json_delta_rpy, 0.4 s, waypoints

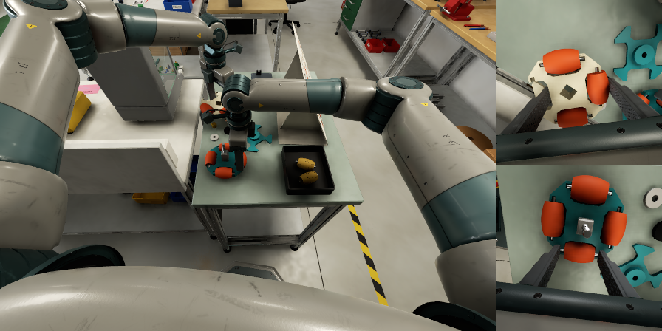R 518 96 41, 0 0 -100, 100 10 0, 72. L 720 204 88, 0 0 -100, -63 -77 0, 106. Base. Head 8 56. Camera 128 12 590, 55 8 -83, 15 -99 0

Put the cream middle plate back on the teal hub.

{"right": {"position": {"x": -0.8, "y": -0.8, "z": 8.4}, "rotation": {"roll": 0.0, "pitch": 0.1, "yaw": 0.0}}, "left": {"position": {"x": 0.0, "y": -0.2, "z": 1.4}, "rotation": {"roll": 0.1, "pitch": -0.1, "yaw": 0.0}, "grip": 0.52}, "base": {"forward": 0.0, "left": 0.1, "turn_left": 0.0}}
